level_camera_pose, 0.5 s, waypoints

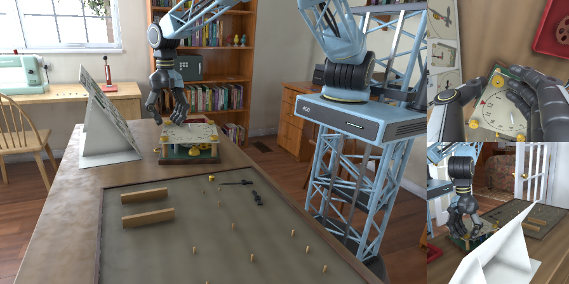R -160 295 945, 0 100 0, 88 1 47, 37, tips 0 -32 176, 30 29 178, 0 29 178, -30 29 178. Base. Camera 396, 1 38 93, 100 -2 0
R460574486500600500588501547037t500500500i500500500m500500500r500500500 B500500500

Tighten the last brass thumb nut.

R460573486500600500523500597037m500501500
